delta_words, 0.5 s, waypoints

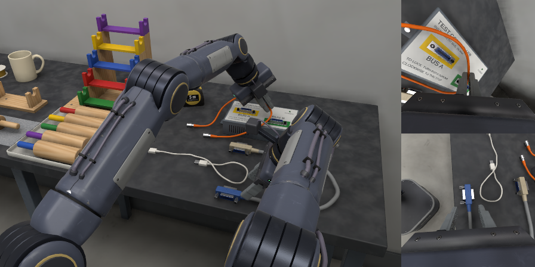R 98 572 627, -44 85 30, 34 -15 93, 46. L 176 547 924, 51 84 21, 78 -55 29, 4. Camera 631, -1 57 82, 100 2 0

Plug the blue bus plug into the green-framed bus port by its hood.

R right 0 L left 22 down 5 away 6 tipaway 0 close 4
